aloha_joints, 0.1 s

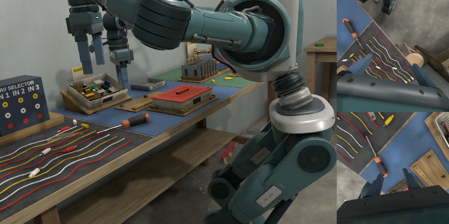R joints 101 10 -97 81 -78 87 -143, 473 13 131, -1 0 -100, 55 -84 0, 54. L joints 110 62 -84 101 -75 111 -127, 420 320 255, -1 0 -100, -18 98 0, 110. Torso joints 289. Base. Camera 68 1045 376, 23 -92 -31, -97 -21 -8
[1.914, 1.084, -1.469, 1.765, -1.311, 1.938, -2.223, 1.00, 1.764, 0.168, -1.698, 1.407, -1.360, 1.516, -2.501, 0.49, 0.289, 0.000, 0.000, 0.000]

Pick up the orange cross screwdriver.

[1.914, 1.084, -1.469, 1.765, -1.310, 1.938, -2.223, 1.00, 1.722, 0.059, -1.701, 1.343, -1.389, 1.486, -2.563, 0.45, 0.289, 0.000, 0.000, 0.000]
